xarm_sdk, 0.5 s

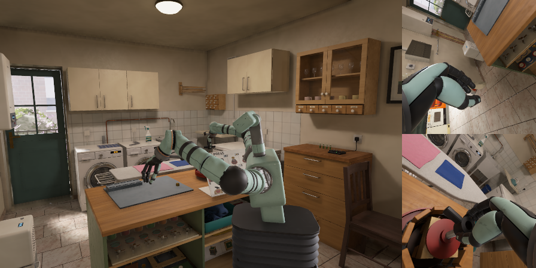R 441 -703 1115, 1 1 -100, 42 -91 0, 26, tips 12 20 104, 19 58 105, 3 59 105. L 495 386 1170, 20 30 -93, -85 53 -1, 15, tips 13 -26 105, 17 -54 105, 4 -53 105. Base. Camera 87 1262 1474, 21 -97 -12, -98 -21 -1
right.set_servo_cartesian([440.7, -703.4, 1114.6, -179.8, -0.5, 24.5])
right.set_gripper_position(279)
right.move_thumb(12.4, 19.7, 104.1)
right.move_index(18.6, 58.4, 105.4)
right.move_middle(3.4, 59.1, 104.9)
left.set_servo_cartesian([494.8, 386.0, 1170.1, -179.4, 20.9, -121.6])
left.set_gripper_position(158)
left.move_thumb(13.0, -25.7, 104.6)
left.move_index(17.4, -53.6, 105.3)
left.move_middle(3.6, -53.0, 104.8)
base.move(0.0, 0.0, 0.0)

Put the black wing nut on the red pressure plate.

right.set_servo_cartesian([438.4, -709.8, 1109.9, -180.2, 0.1, 24.3])
right.set_gripper_position(126)
right.move_thumb(15.4, 42.5, 97.0)
right.move_index(17.4, 42.8, 101.0)
right.move_middle(3.8, 53.1, 102.8)
left.set_servo_cartesian([495.1, 386.5, 1169.8, -179.4, 20.8, -121.6])
left.move_thumb(13.1, -25.0, 103.8)
left.move_middle(3.6, -52.8, 104.8)
base.move(0.0, 0.1, 0.0)
